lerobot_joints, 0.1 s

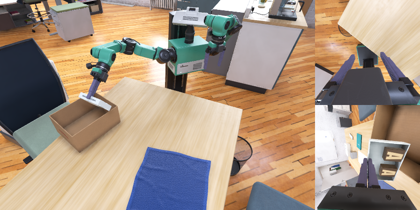R joints 35 117 -33 65 -78 47 102, 409 -708 990, 61 -57 -55, -33 44 -83, 2. L joints 147 6 -102 71 145 -104 67, 390 -26 1019, 0 0 -100, 0 -100 0, 80. Torso joints 530. Camera 1165 -629 1551, -70 25 -67, 33 94 0
{"right_j1.pos": 35.3, "right_j2.pos": 116.8, "right_j3.pos": -32.8, "right_j4.pos": 64.7, "right_j5.pos": -77.7, "right_j6.pos": 47.2, "right_j7.pos": 101.6, "right_grip.pos": 2, "left_j1.pos": 146.6, "left_j2.pos": 5.7, "left_j3.pos": -101.7, "left_j4.pos": 71.3, "left_j5.pos": 145.2, "left_j6.pos": -103.6, "left_j7.pos": 66.6, "left_grip.pos": 100, "t1.pos": 529.7}

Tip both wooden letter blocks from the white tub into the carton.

{"right_j1.pos": 38.2, "right_j2.pos": 114.4, "right_j3.pos": -36.1, "right_j4.pos": 62.1, "right_j5.pos": -79.0, "right_j6.pos": 40.4, "right_j7.pos": 98.7, "right_grip.pos": 0, "left_j1.pos": 146.7, "left_j2.pos": 5.9, "left_j3.pos": -101.8, "left_j4.pos": 71.5, "left_j5.pos": 145.2, "left_j6.pos": -103.6, "left_j7.pos": 66.6, "left_grip.pos": 100, "t1.pos": 529.8}
